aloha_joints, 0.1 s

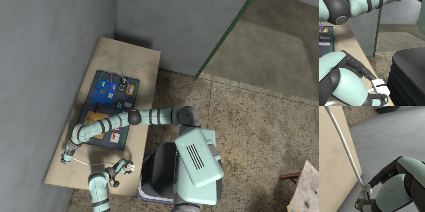R joints 73 14 -26 64 73 -76 -40, 676 31 919, 55 -1 -84, 1 100 0, 16, tips 14 20 105, 12 59 105, 5 38 53. L joints 66 45 -56 103 154 -91 15, 329 37 917, -78 1 -63, 2 100 0, 16, tips 13 -20 104, 12 -59 105, 6 -38 52. Torso joints 195. Base. Camera 385 164 1960, -14 -45 -88, -97 -12 21
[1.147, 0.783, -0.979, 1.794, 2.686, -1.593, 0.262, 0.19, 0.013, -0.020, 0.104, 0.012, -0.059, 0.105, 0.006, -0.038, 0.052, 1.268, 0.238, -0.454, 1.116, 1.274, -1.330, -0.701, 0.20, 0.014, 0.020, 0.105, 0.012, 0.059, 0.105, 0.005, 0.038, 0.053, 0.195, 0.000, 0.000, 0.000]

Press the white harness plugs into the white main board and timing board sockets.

[1.191, 0.801, -0.964, 1.809, 2.736, -1.602, 0.301, 0.01, 0.016, -0.045, 0.096, 0.017, -0.035, 0.097, 0.006, -0.037, 0.053, 1.306, 0.250, -0.445, 1.134, 1.305, -1.384, -0.653, 0.01, 0.015, 0.034, 0.101, 0.014, 0.044, 0.102, 0.005, 0.037, 0.053, 0.195, 0.000, 0.000, 0.000]
